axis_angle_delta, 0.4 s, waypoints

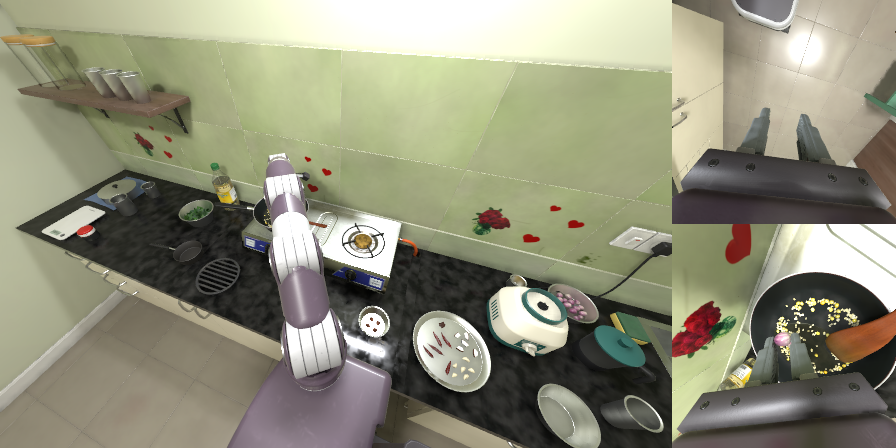R 448 -709 260, 23 -34 -91, -64 66 -40, 21. L 391 220 204, 7 1 -100, -11 99 0, 39. Base. Head -69 46. Camera -24 -78 867, 25 -65 -72, -93 -36 0

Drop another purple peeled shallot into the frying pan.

right position: -0.1 0.0 0.1; rotation: -0.17 -0.99 0.00 0.1; gripper: 1.8
left position: -0.1 0.0 0.0; rotation: -0.07 -1.00 -0.02 0.1
base: 1.8 0.0 0.0
head: 0.2 0.0
